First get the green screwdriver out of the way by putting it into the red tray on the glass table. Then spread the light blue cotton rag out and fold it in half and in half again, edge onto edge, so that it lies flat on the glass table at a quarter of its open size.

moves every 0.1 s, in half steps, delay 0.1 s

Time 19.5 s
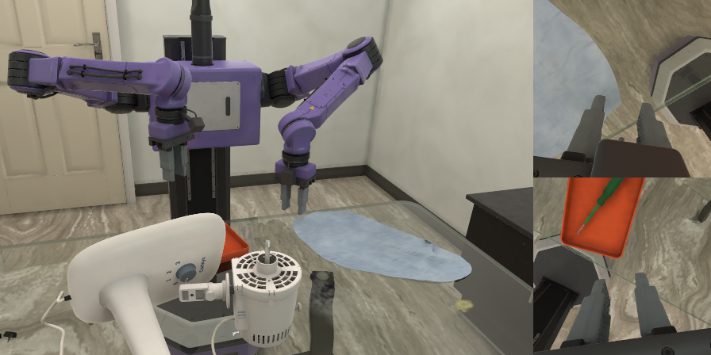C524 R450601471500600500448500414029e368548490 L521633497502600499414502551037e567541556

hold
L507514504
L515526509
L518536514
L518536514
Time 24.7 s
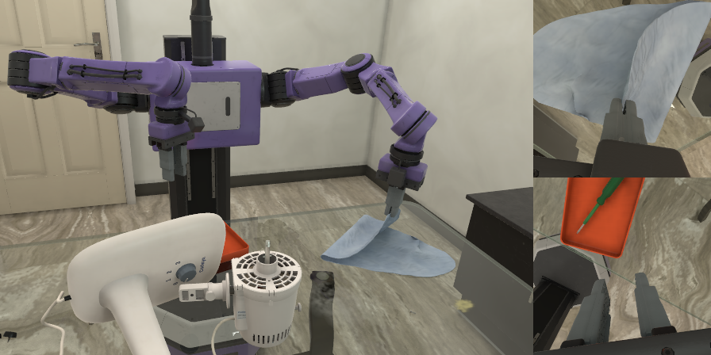C524 R450601471500600500448500414029e368548490 L579618464500600500414499551002e564552545

L593550442476500463500
L577554452480500470500
L562552460486500477500
L551552467490500484500
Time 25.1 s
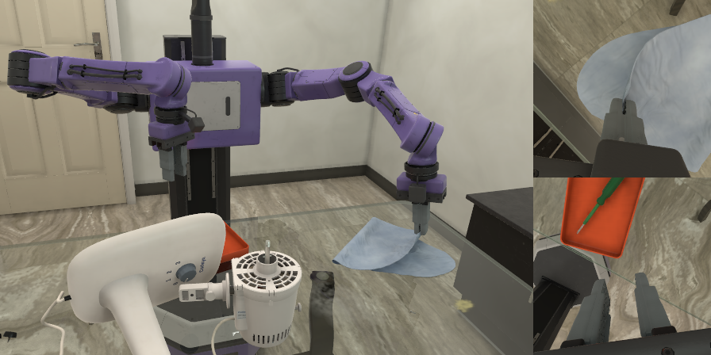C524 R450601471500600500448500414029e368548490 L593625455517598489416521550002e563558541

L544554470493500489500
L539552476494500491500
L532548480
L521532486497500495500
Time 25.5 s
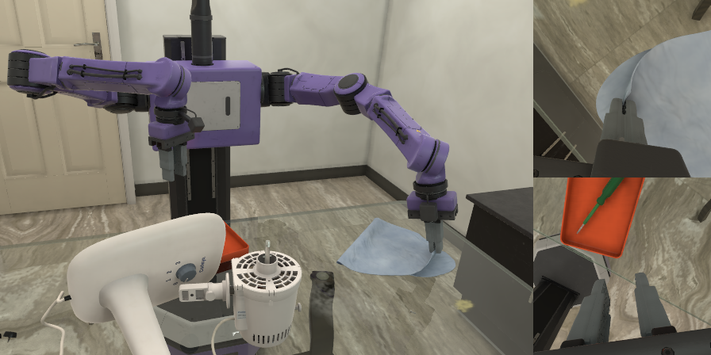C524 R450601471500600500448500414029e368548490 L600634451523596486417527549002e559566536

L512518491
hold
hold
hold
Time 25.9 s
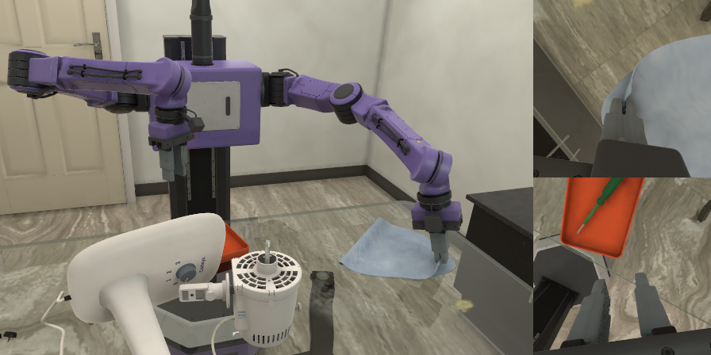C524 R450601471500600500448500414029e368548490 L602637449524596485417529548002e557569534

hold
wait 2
L500500500500500500510
hold
hold
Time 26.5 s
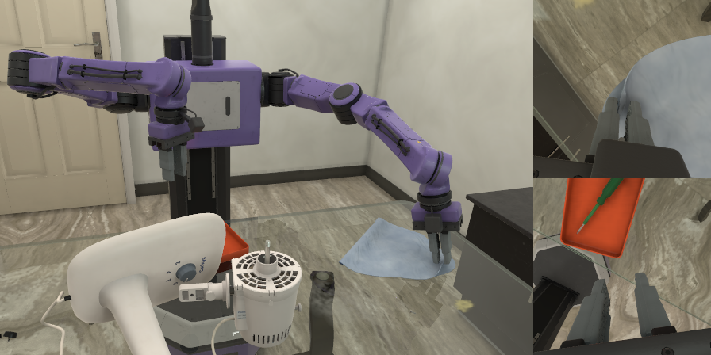C524 R450601471500600500448500414029e368548490 L603637449525596485417529548012e557570534

hold
L498496500500500500508
L500488500
L500478500500502500500
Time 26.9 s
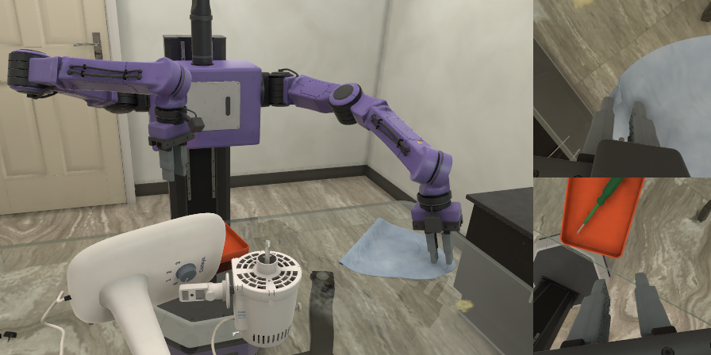C524 R450601471500600500448500414029e368548490 L602636449525596485417529548020e557569534

L499466502502512500500
L495458503504526501500
L489444505511542501500
L481434505513558503504
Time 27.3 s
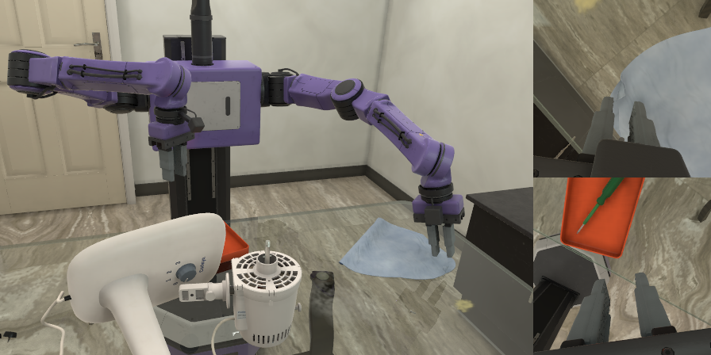C524 R450601471500600500448500414029e368548490 L602630450523596484423528558020e558566536

L464436503517568504500
L449448500517574504507
L429468497518576506500
L416484494517576504504e500490498
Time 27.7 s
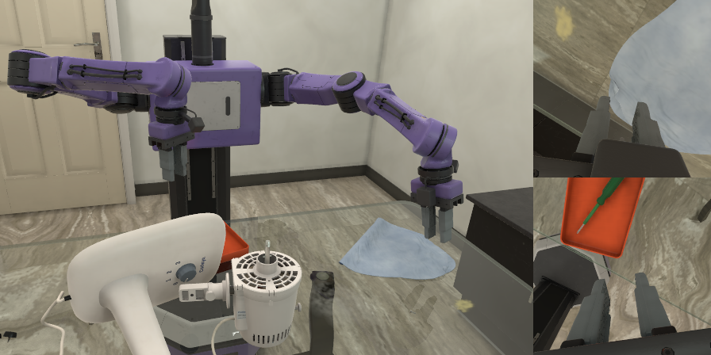C524 R450601471500600500448500414029e368548490 L595622450515598486451520585027e559561536

L407494492519576503500
L403500491519576503503
L401502492519576503500
L399502492518576506503
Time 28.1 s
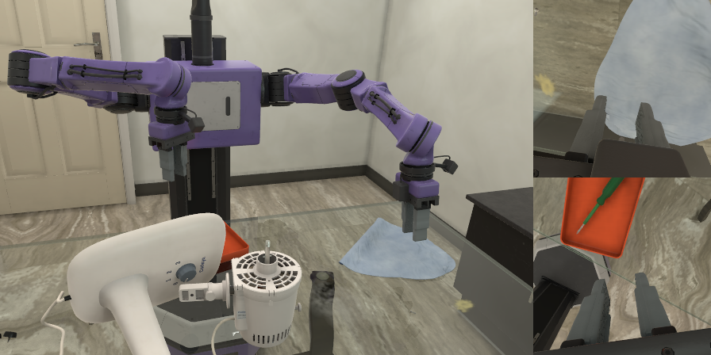C524 R450601471500600500448500414029e368548490 L580621449508599491490509599034e557560535

L399502492518576506500
L403502493518576506503
L410506494518576506500
L420514493517572504500
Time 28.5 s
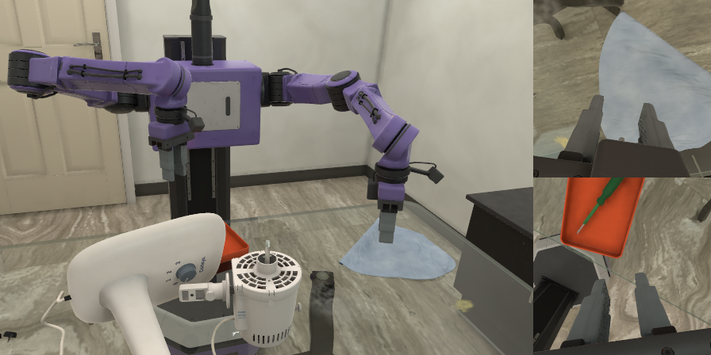C524 R450601471500600500448500414029e368548490 L565621448504600499531500595040e552561531

L431530488513554503500
L442548483509534502500
L458558482
L473556482
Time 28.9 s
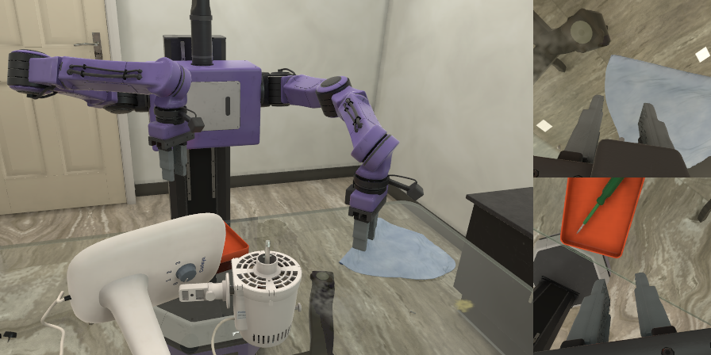C524 R450601471500600500448500414029e368548490 L555628446503600504553495584040e545565527

L486540487500502500500
L494522493
hold
hold
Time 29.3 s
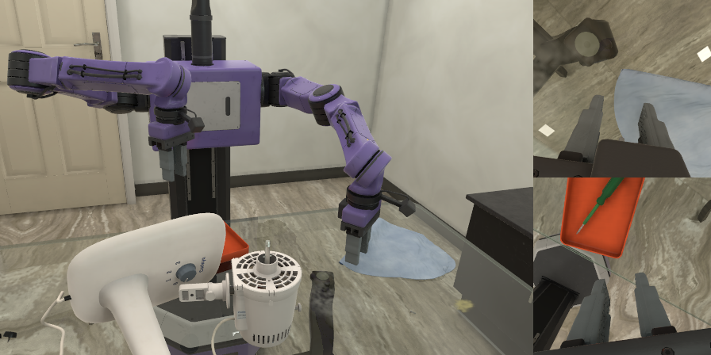C524 R450601471500600500448500414029e368548490 L553633444503600505554495584040e542569525

hold
L496514499
L489528499
L485538498
L485540498
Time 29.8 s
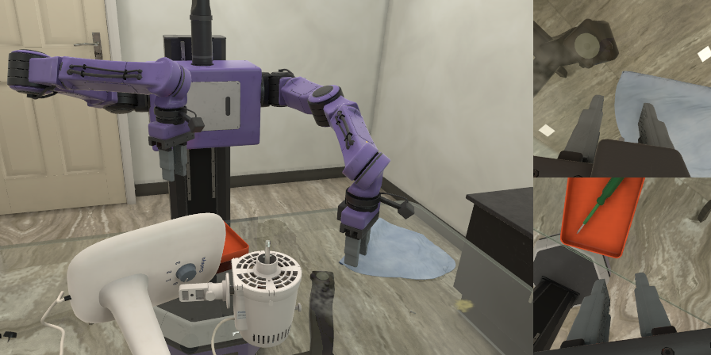C524 R450601471500600500448500414029e368548490 L552635444503600504554495584040e541570524

L491534498
L496528499500500500494
L500518502
L503510505500500500492
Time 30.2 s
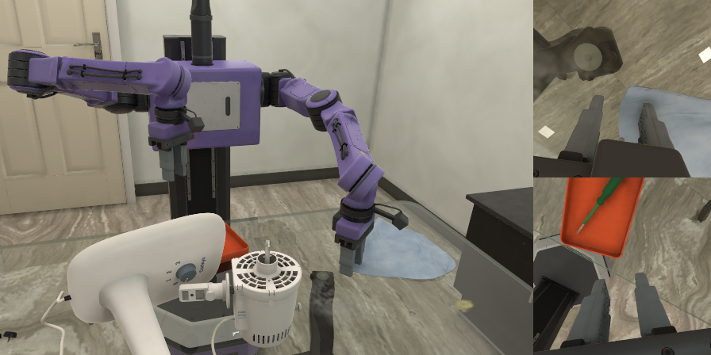C524 R450601471500600500448500414029e368548490 L551641444503600505554495584034e540573524

L504504509e523500509
L507504511500500500491
L507504513
L507506513500500500492
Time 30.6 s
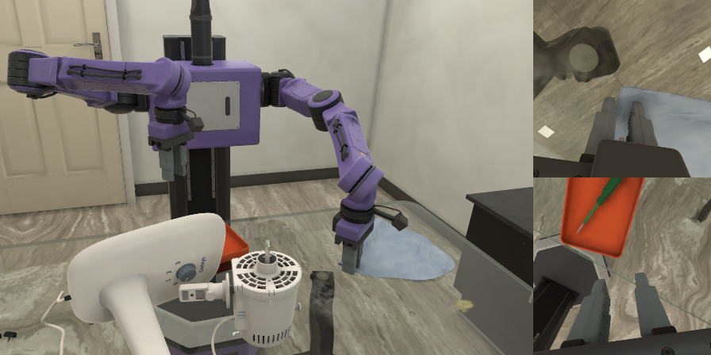C524 R450601471500600500448500414029e368548490 L551641445503600504554495584017e543572525

L509506512
L507506513500500500495
L509506512
L509506512
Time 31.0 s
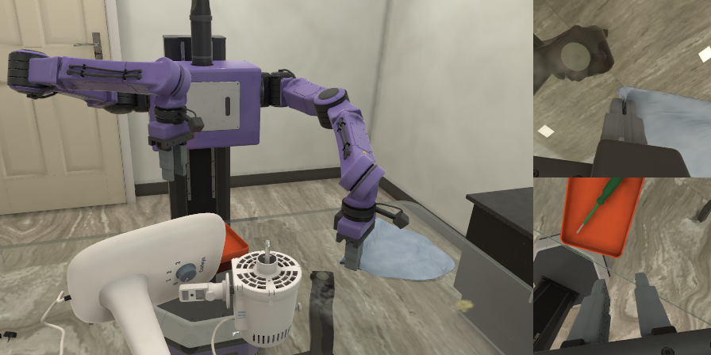C524 R450601471500600500448500414029e368548490 L552641447503600504554495584002e547571527

hold
hold
hold
hold
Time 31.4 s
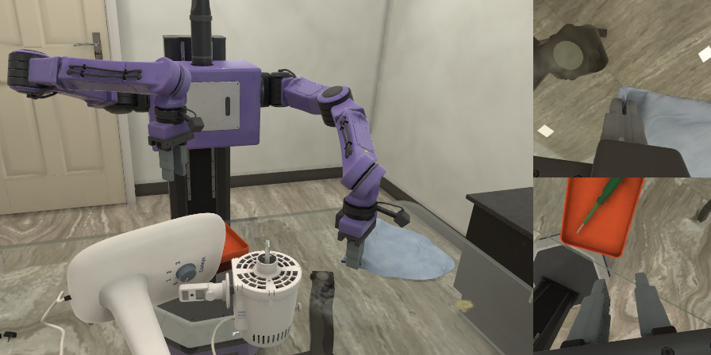C524 R450601471500600500448500414029e368548490 L553641448503600504554495584002e548570528

L503494505495500505500
L506482509488500509500
L513470517477500516500
L517462527468500520500
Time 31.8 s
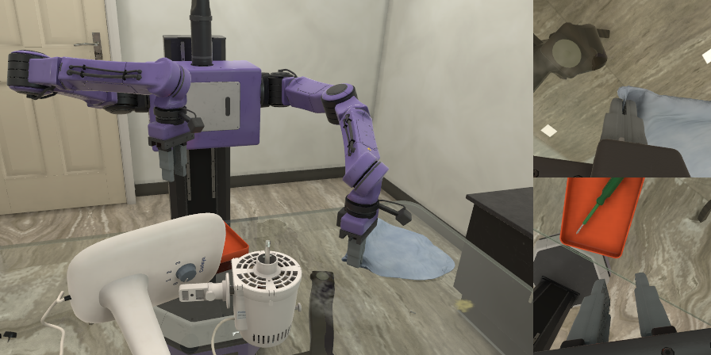C524 R450601471500600500448500414029e368548490 L554639449499600499554501584002e554567532

L524462537463500524500
L526470547459500527500
L530478554459500527500
L532480556459500527500
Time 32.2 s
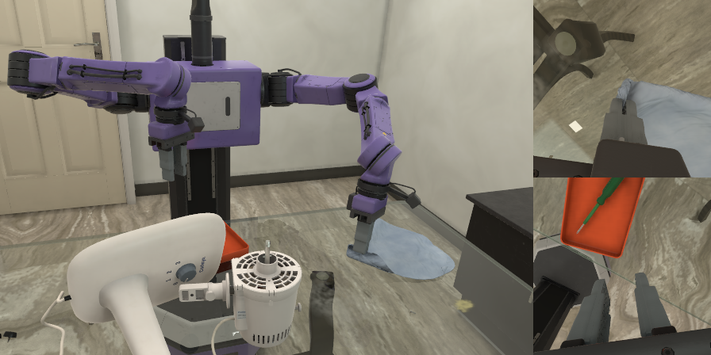C524 R450601471500600500448500414029e368548490 L558634455486597478552526581002e571564549

L533480558459500527500
L535480557459500527500
L535482557463500524500
L537482559466500521500
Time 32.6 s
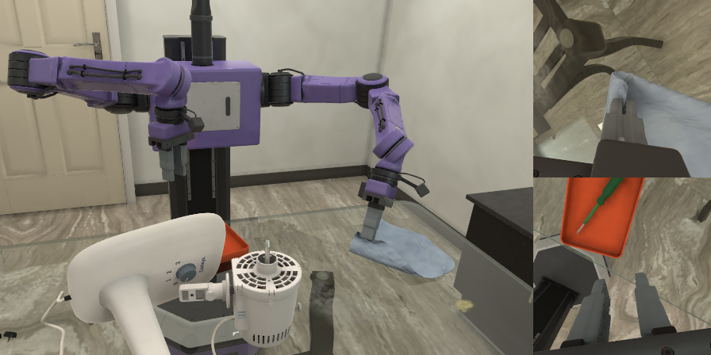C524 R450601471500600500448500414029e368548490 L564631464473587458547550573002e581568570

L538484563471500517500
L541484566475500515500
L542486570477500514500
L545490571479500514500
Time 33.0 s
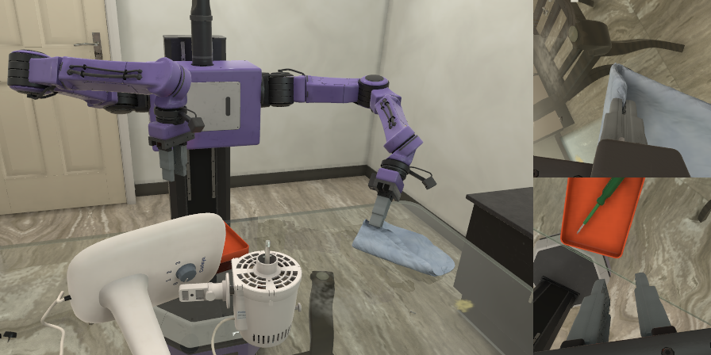C524 R450601471500600500448500414029e368548490 L570628474466577446541564564002e584571587

L545498573484502510500
L545508571
L542522568
L535534559499500502500
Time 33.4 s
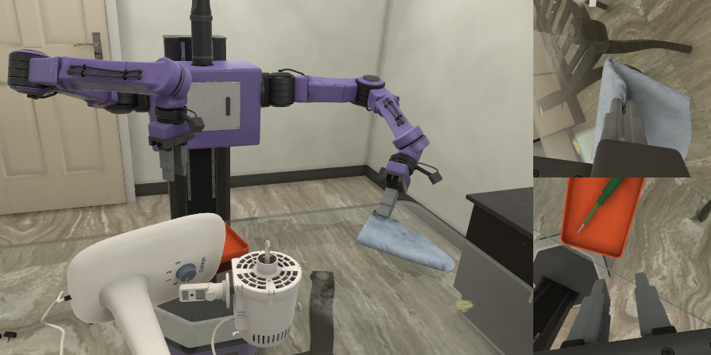C524 R450601471500600500448500414029e368548490 L578629486462571441539571559002e583573599

L529540549
L524540537
L516530525
hold
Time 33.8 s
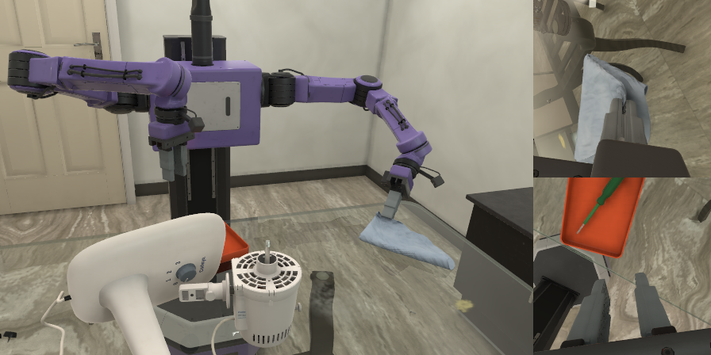C524 R450601471500600500448500414029e368548490 L582635492461570440538571559002e583575604

hold
hold
hold
L498500500500500500512
hold
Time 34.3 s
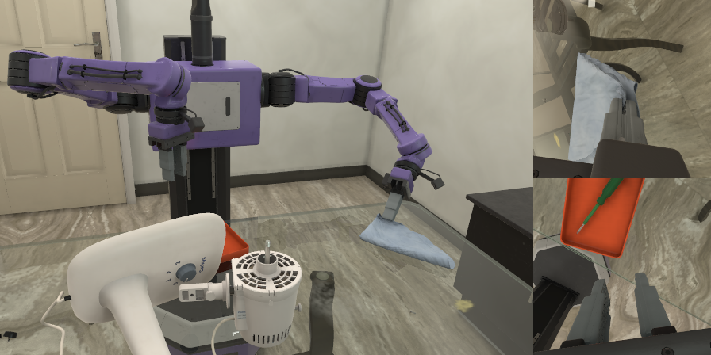C524 R450601471500600500448500414029e368548490 L582636493462571440538571559002e583575604

hold
hold
L500498500500500500506
L503498503
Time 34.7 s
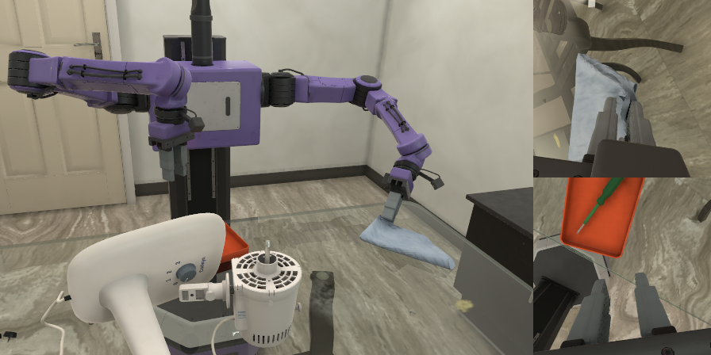C524 R450601471500600500448500414029e368548490 L582636493462571440538571559020e583575604

L506496509
L510494516
L514488521502500500500
L515478525507500496500
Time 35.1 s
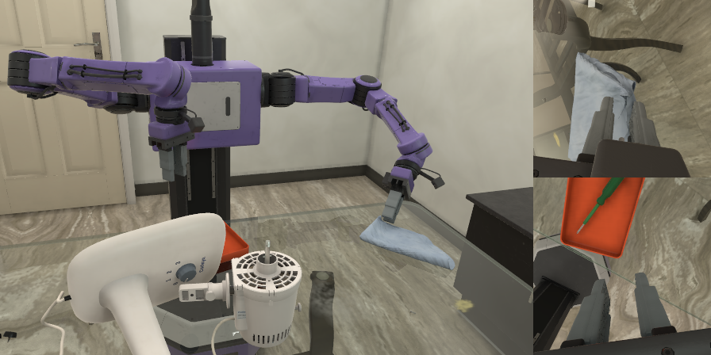C524 R450601471500600500448500414029e368548490 L583635494462571440538571559020e582575606

L515462527514500490504
L515442535525500484500
L515422544534502479517
L510410555541500475500
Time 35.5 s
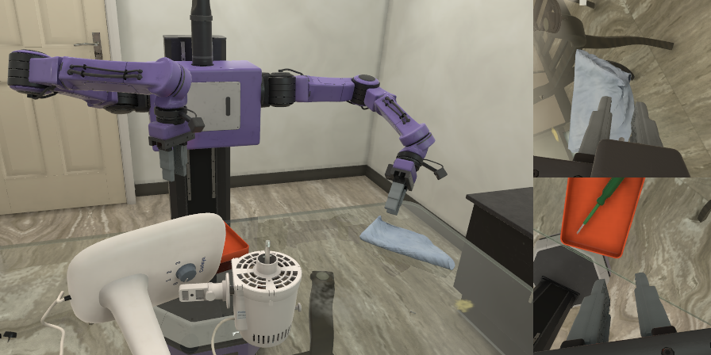C524 R450601471500600500448500414029e368548490 L585629499465577447542564565038e582574609

L504404565547500472513
L497406569546498470500
L494410565542500471506
L493426553535500477500
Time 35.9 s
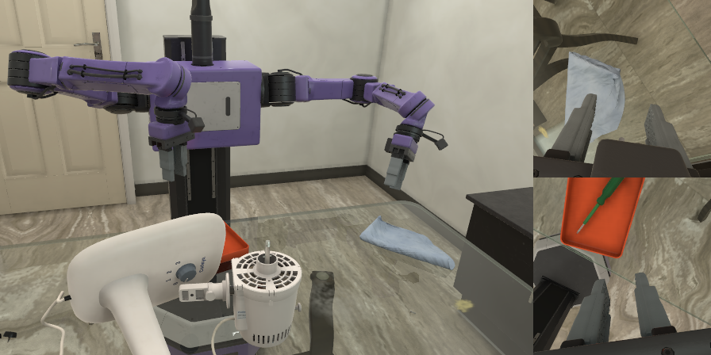C524 R450601471500600500448500414029e368548490 L586615509478592466550540577060e582573609

L494444541527500483500
L496468524518500489500
L499484513
L499494504
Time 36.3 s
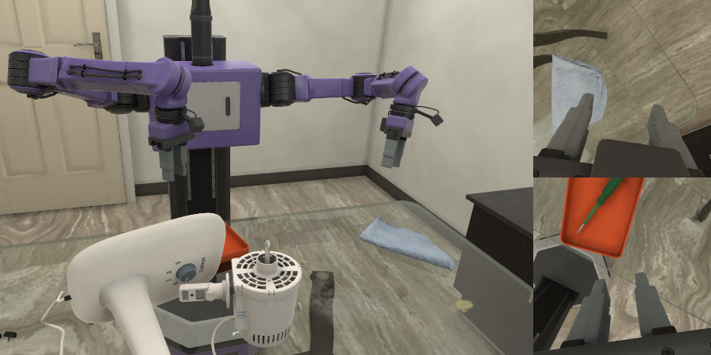C524 R450601471500600500448500414029e368548490 L585606515487597480553524582060e582572607

hold
hold
hold
hold
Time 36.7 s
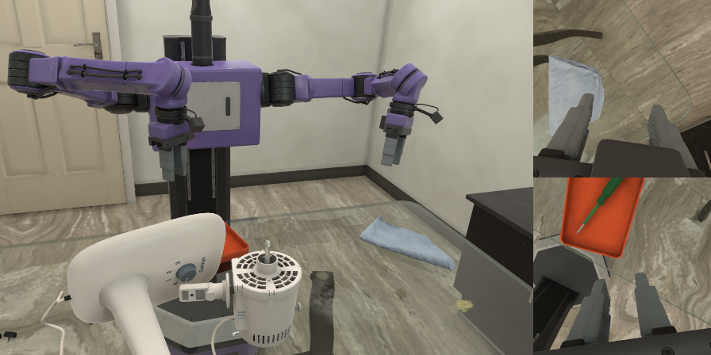C524 R450601471500600500448500414029e368548490 L585606515488597480553523582060e582572607

hold
hold
hold
hold
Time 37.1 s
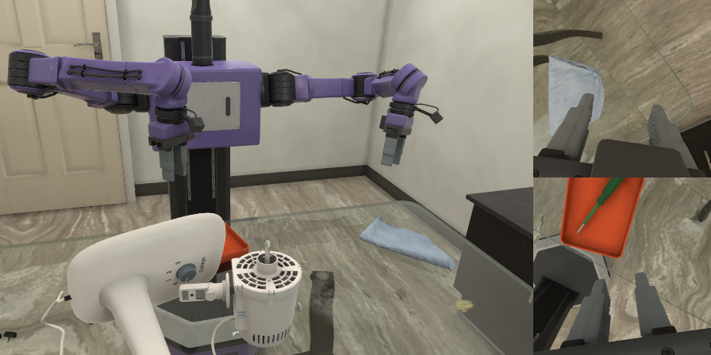C524 R450601471500600500448500414029e368548490 L585606515488597480553523582060e582572607

hold
hold
hold
hold
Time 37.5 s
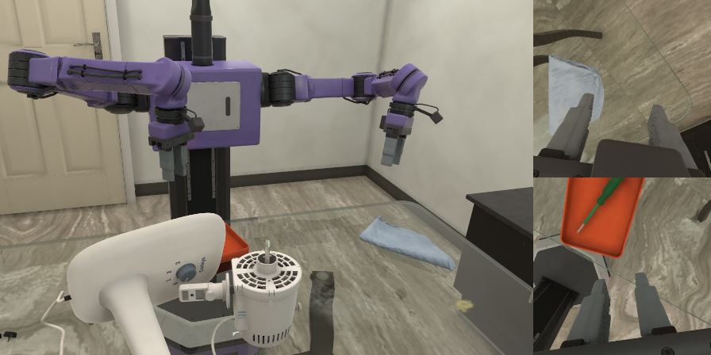C524 R450601471500600500448500414029e368548490 L585606515488597480553523582060e582572607

done
